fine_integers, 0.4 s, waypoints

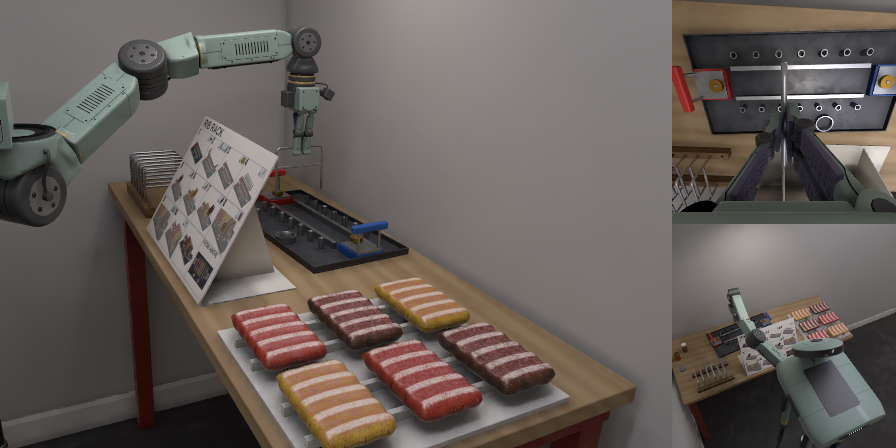R 828 198 183, 0 0 -100, 9 -100 0, 4. Base. Camera 272 -1135 505, 42 84 -34, 90 -43 5
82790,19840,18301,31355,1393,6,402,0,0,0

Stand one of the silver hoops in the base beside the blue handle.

86474,4083,15460,31348,1779,-62,0,4,-4,-1
